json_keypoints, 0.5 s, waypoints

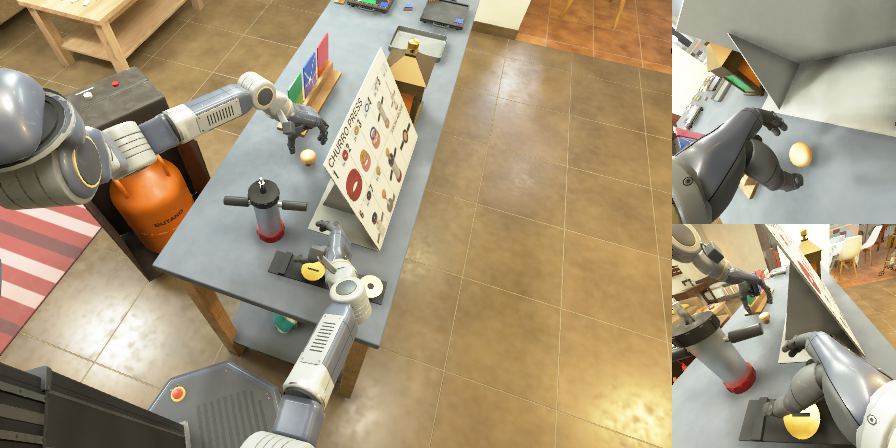R 423 252 64, -48 61 -63, 76 64 4, 86, tips 15 -4 124, 23 97 125, 6 97 125, -10 40 66, -22 39 60. L 500 544 74, -1 0 -100, -98 -19 0, 73, tips 15 -3 124, 24 -91 125, 6 -91 125, -10 -41 66, -21 -39 59. Base. Camera 309 -202 874, 19 50 -84, 95 -31 3
{"right": {"points": [481.4, 178.6, 139.7, 382.8, 217.6, 62.5, 463.7, 285.9, 66.3], "thumb": [15.3, -3.8, 124.3], "index": [23.4, 97.5, 125.4], "middle": [6.2, 96.8, 125.2], "ring": [-10.0, 40.5, 66.4], "little": [-21.6, 38.7, 59.8]}, "left": {"points": [500.6, 543.4, 194.3, 454.4, 534.8, 74.5, 545.5, 552.8, 74.1], "thumb": [15.5, -2.7, 124.4], "index": [24.1, -90.7, 125.4], "middle": [6.4, -90.5, 125.3], "ring": [-10.3, -40.7, 66.1], "little": [-21.2, -38.9, 59.4]}, "base": [0.0, 0.0, 0.000]}

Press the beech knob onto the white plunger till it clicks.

{"right": {"points": [481.7, 178.5, 139.7, 382.9, 217.4, 62.5, 464.1, 285.9, 66.4], "thumb": [14.8, -4.4, 124.4], "index": [23.5, 97.8, 125.3], "middle": [6.3, 97.0, 125.2], "ring": [-10.0, 40.6, 66.5], "little": [-21.4, 38.7, 59.8]}, "left": {"points": [502.0, 541.8, 164.9, 463.4, 534.3, 44.9, 541.1, 549.6, 45.0], "thumb": [14.6, -10.5, 124.4], "index": [24.0, -82.6, 125.3], "middle": [6.3, -82.5, 125.3], "ring": [-10.3, -40.9, 65.6], "little": [-21.4, -39.5, 59.3]}, "base": [0.1, -0.2, 0.000]}
